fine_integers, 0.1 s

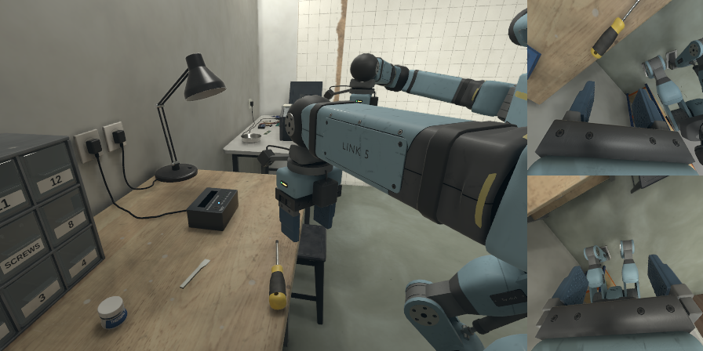R 498 -114 231, 0 0 -100, 0 -100 0, 94. L 518 381 173, 0 0 -100, -58 -82 0, 60. Camera 420 777 433, 38 -84 -39, -92 -40 -2
49814,-11411,23061,-31414,7,-8,9400,51803,38139,17315,29938,-9515,-33,6000

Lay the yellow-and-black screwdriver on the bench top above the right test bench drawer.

49829,-11397,23027,-31415,5,2,9400,53249,38632,14415,29049,-11961,-33,6000
